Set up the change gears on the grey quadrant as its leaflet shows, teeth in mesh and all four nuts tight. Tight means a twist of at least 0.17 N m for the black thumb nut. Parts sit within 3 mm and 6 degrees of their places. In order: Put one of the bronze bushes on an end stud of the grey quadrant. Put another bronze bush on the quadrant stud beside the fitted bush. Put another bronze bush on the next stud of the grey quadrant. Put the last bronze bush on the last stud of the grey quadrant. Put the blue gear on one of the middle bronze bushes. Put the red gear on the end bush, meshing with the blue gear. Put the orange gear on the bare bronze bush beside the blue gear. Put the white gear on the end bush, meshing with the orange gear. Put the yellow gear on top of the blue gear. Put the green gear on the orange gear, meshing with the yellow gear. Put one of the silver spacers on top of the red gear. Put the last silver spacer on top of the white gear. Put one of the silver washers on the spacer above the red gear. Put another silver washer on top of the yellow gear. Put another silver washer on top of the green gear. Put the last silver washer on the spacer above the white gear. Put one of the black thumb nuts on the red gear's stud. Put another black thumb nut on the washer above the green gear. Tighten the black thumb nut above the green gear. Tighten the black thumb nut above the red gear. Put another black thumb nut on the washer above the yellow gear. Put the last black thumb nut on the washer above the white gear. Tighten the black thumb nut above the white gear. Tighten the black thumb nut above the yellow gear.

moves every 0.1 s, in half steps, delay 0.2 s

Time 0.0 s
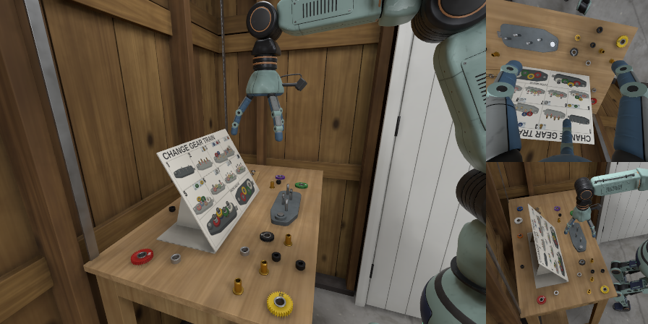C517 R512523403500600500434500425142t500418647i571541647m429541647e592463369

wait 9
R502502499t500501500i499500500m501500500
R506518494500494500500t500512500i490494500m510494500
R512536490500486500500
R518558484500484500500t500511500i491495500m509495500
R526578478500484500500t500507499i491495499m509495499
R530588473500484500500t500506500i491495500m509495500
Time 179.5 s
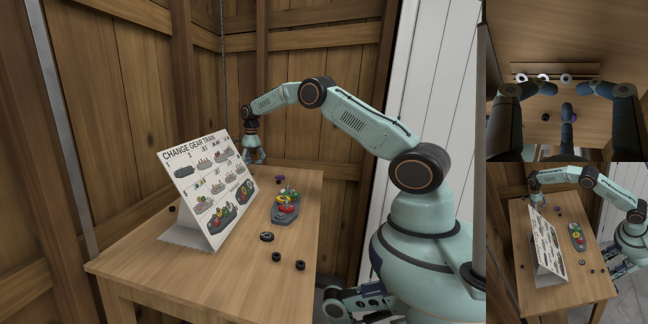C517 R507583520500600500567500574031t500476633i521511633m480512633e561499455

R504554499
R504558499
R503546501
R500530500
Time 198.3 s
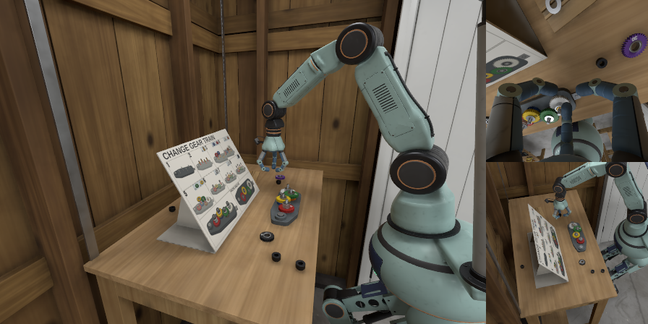C517 R527578481500600499596500529030t500476633i520512632m480511632e578469428

R442500590503470501500
R435502573503470501500
R434506516501470502500
R441510464501468502500
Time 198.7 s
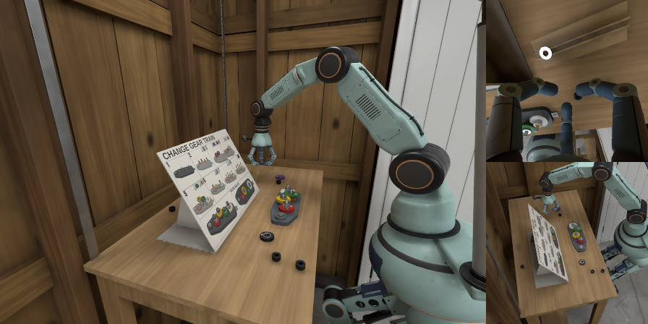C517 R515578504500600500585500552030t500476633i520512632m480511632e567485444

R459518452501470502500
R479528468501472502500
R491522487500482500500
hold
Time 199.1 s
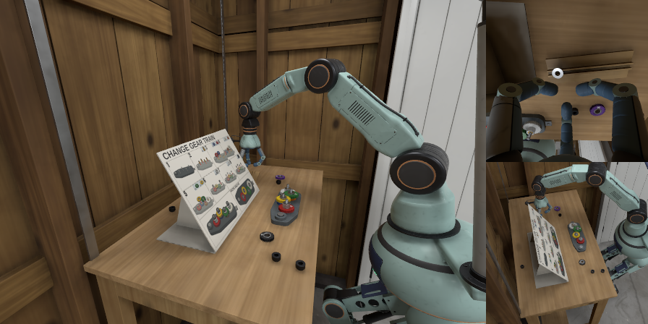C517 R504581499500600500571500570030t500476633i520512632m480511632e562487443

R500500500
hold
hold
hold
R499520496
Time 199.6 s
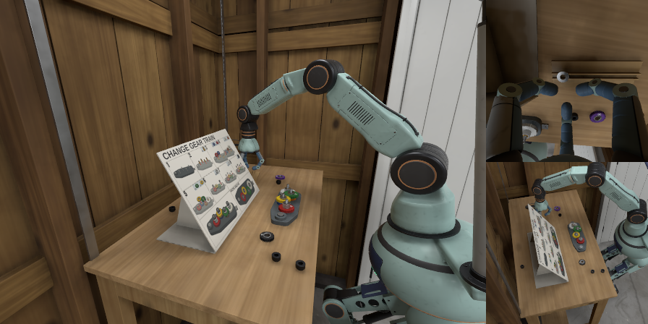C517 R504583498500600500567500574030t500476633i520512632m480511632e562488443

R500542493
R500556493
R498556494501500502500
R498544497
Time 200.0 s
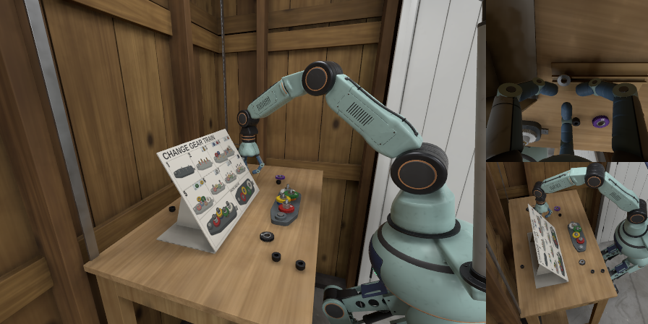C517 R504590497500600500567500574030t500476633i520512632m480511632e560490443

R499528498
R502516499
hold
Ri501500501
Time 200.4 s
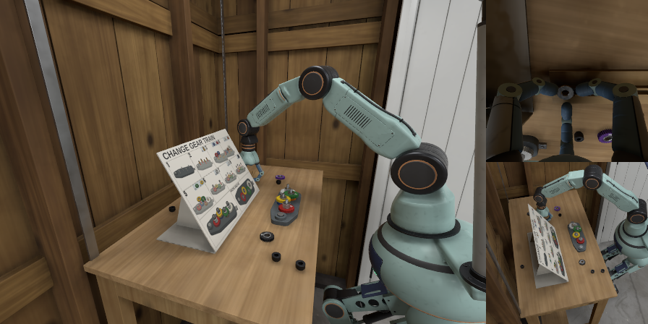C517 R503597497499600500567500574030t500477632i520512632m480511632e559492444

hold
Rt500504501i497498501m504498500
hold
Rt500504501m504498500
Rt500503500i496498500m504498500
Rt500503500i496498500
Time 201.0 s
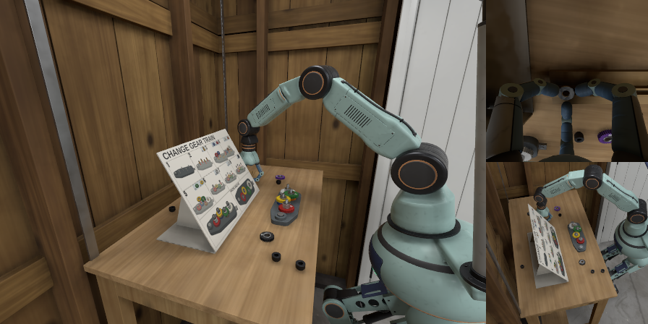C517 R503597497499600500567500574024t500480632i518510632m483509632e559492444

Rt500501499i497498498m503498498
Ri496497498m504498497
Rt500501498
Rt500502499
R500504500m503499499
hold
R500502500
R500496500499502498500
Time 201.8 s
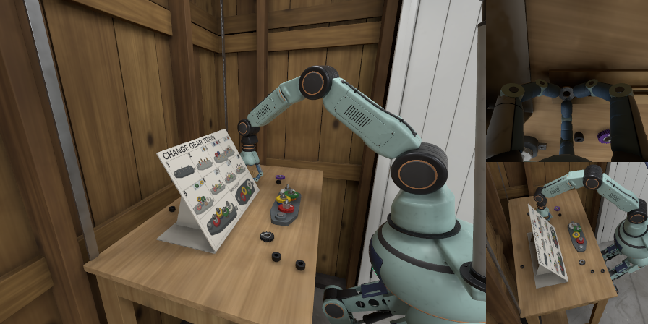C517 R503597497499600500567500574021t500481632i516509632m485508632e559492444

R500486500500504500500
R501472502500506500500m503498498
R506458506500506500500i496497497
R516454521500506500500t500503498i495497496m504497497
R527454530500504500500t500504498i494497496m505497497
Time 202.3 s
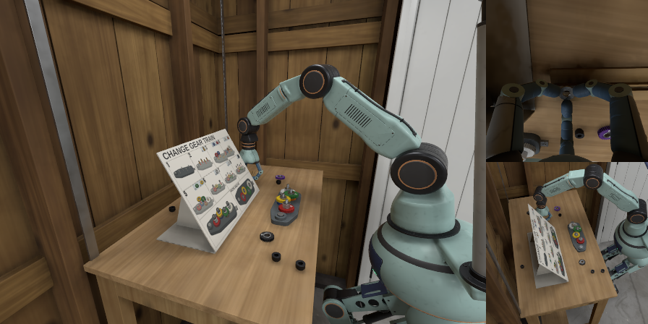C517 R504593497500600500570500572020t500481632i516509632m485508632e560490443

R545466514500504500500t500505497i494496496m506497496
R560478485500506500500
R561484458499506498500t500506496i493495495m507496495
R556486442499506498500i492495495m508496495
